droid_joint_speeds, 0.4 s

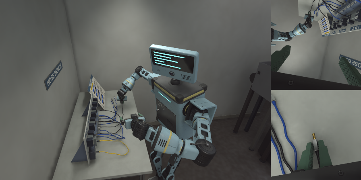R joints 90 96 -120 105 -126 71 -40, 202 -653 37, -18 -45 -87, -92 40 -2, 14. L joints 105 52 -81 98 -26 60 -63, 436 106 451, -15 -93 -33, 99 -15 0, 110. Torso joints 507. Base. Camera 761 833 1085, -38 -78 -49, -90 44 1

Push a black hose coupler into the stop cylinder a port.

[-0.05, -0.05, 0.22, 0.79, -0.02, 0.55, 0.52, 1.00, 0.00, 0.00, 0.00, 0.00, 0.00, 0.00, 0.00, 0.00, 0.000, 0.000, 0.000, 0.000]
